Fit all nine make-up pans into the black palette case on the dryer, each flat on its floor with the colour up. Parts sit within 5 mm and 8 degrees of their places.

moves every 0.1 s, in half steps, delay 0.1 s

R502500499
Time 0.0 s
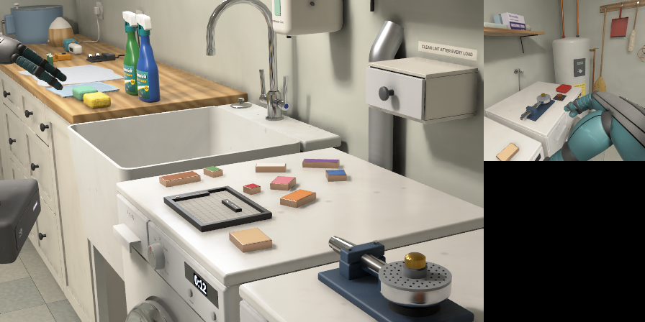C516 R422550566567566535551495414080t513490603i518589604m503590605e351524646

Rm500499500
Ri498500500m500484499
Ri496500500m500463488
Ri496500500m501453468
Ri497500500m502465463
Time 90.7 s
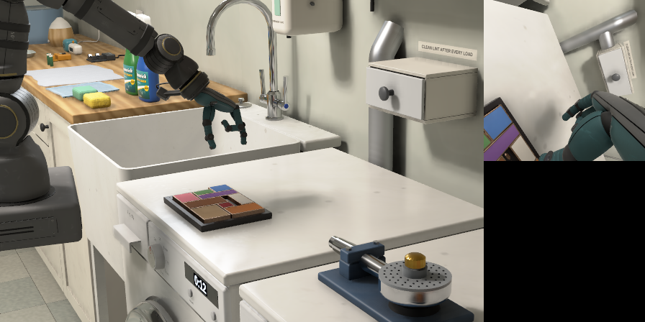C516 R490599645515593466591500541036t513506605i513573605m505537562e395514633

hold
hold
hold
hold
hold
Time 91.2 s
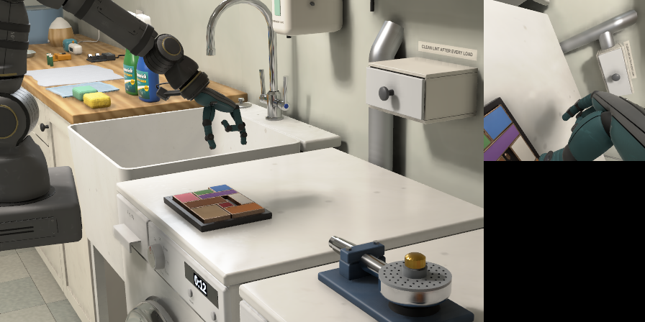C516 R490599645515593466591500541036t513506605i513573605m505537562e395514633

done
